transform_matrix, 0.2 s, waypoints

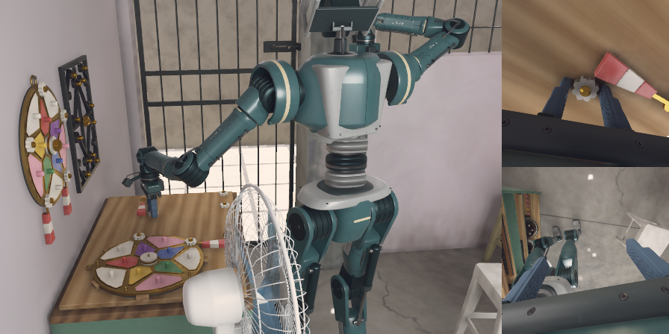R 285 -304 455, 0 0 -100, 0 -100 0, 110. L 407 500 29, 0 0 -100, 100 -3 0, 42. Base. Camera -1118 867 753, 84 -42 -34, -45 -89 -1
right matrix: 1.000 -0.001 0.000 0.285 -0.001 -1.000 0.000 -0.304 0.000 0.000 -1.000 0.455; gripper: 0.110
left matrix: 0.028 1.000 0.003 0.407 1.000 -0.028 0.005 0.500 0.005 0.003 -1.000 0.029; gripper: 0.042
base: 0.000 0.000 0.000

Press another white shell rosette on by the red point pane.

left matrix: 0.027 1.000 0.003 0.407 1.000 -0.027 0.004 0.500 0.004 0.003 -1.000 0.029; gripper: 0.004
